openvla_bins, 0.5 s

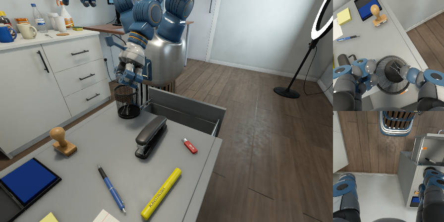R -350 -430 584, -3 81 58, 88 30 -38, 115, tips 0 -72 116, 15 70 117, -15 70 117. L -138 -97 482, -37 92 9, -61 -32 72, 37, tips 0 31 108, 15 -29 109, -15 -29 109. Camera 569, 3 -81 -58

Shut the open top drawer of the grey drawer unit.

128 128 128 128 128 128 255 128 128 128 128 128 128 128 128 128 192 100 149 127 108 126 59 128 124 128 128 132 128 128 133 128
